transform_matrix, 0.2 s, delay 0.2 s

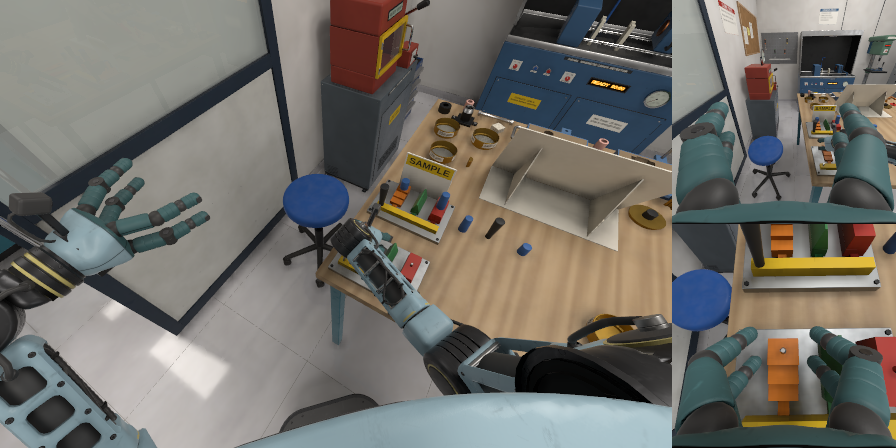R 535 -228 69, 44 -45 -77, -71 -70 0, 53, tips 19 -35 131, 19 34 131, -19 35 131, -19 -35 131. L 448 159 450, 73 -68 -7, -68 -73 -2, 112, tips 19 66 131, 19 -66 131, -19 -66 131, -19 66 131. Base. Camera 124 -17 749, 57 -14 -81, -24 -97 0
right matrix: 0.546 -0.711 0.444 0.535 -0.547 -0.704 -0.453 -0.228 0.635 0.004 -0.773 0.069; gripper: 0.053; thumb: 0.019 -0.035 0.131; index: 0.019 0.034 0.131; middle: -0.019 0.035 0.131; ring: -0.019 -0.035 0.131
left matrix: 0.036 -0.680 0.732 0.448 -0.066 -0.733 -0.678 0.159 0.997 -0.024 -0.072 0.450; gripper: 0.112; thumb: 0.019 0.066 0.131; index: 0.019 -0.066 0.131; middle: -0.019 -0.066 0.131; ring: -0.019 0.066 0.131
base: 0.000 0.000 0.000

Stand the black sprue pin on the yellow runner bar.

right matrix: 0.561 -0.673 0.482 0.526 -0.510 -0.740 -0.439 -0.307 0.652 0.001 -0.758 0.113; gripper: 0.042; thumb: 0.019 -0.030 0.131; index: 0.019 0.029 0.131; middle: -0.019 0.029 0.131; ring: -0.019 -0.029 0.131
left matrix: 0.037 -0.680 0.732 0.448 -0.069 -0.733 -0.677 0.159 0.997 -0.025 -0.074 0.450
